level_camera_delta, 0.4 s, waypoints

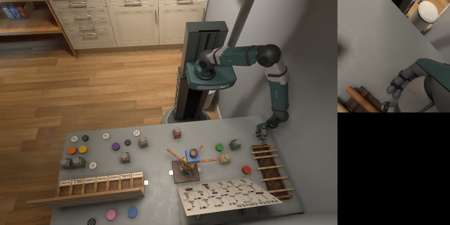R 625 1065 447, 9 79 -60, -11 61 78, 16, tips 15 31 123, 21 62 124, 4 62 125. Base. Camera 1115, 3 86 51, 100 -3 0

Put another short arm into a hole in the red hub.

R493515468505511505501t500499502i500502501m500501501 B500500500
